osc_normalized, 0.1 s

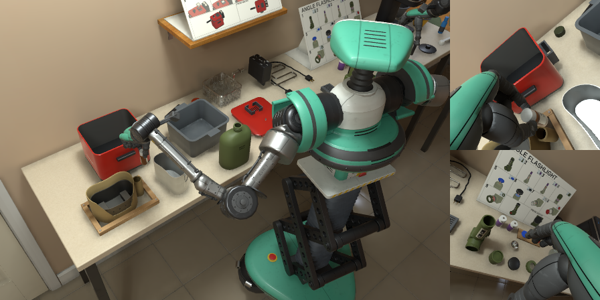R 323 -491 1183, 0 0 -100, 100 0 0, 96, tips 15 -12 123, 21 106 124, 4 106 125, -13 107 122, -28 104 102. L 234 641 1047, -1 -1 -100, -98 -20 1, 7, tips 15 -31 124, 15 -61 125, 7 -45 63, -10 -42 56, -22 -42 51. Base. Camera -679 792 1985, 62 -31 -72, -41 -91 3

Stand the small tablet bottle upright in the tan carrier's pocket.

[0.000, 0.000, 0.000, 0.000, 0.000, 0.000, -1.00, 0.000, 0.000, 0.000, 0.000, 0.000, 0.000, 0.000, 0.000, 0.000, 0.000, 0.000, 0.000, 0.000, 0.000, 0.000, -0.020, 0.052, -0.037, 0.001, -0.006, 0.017, 1.00, 0.000, 0.000, 0.000, 0.000, 0.000, 0.000, 0.000, 0.000, 0.000, 0.000, 0.000, 0.000, 0.000, 0.000, 0.000, 0.000, 0.000, 0.000]
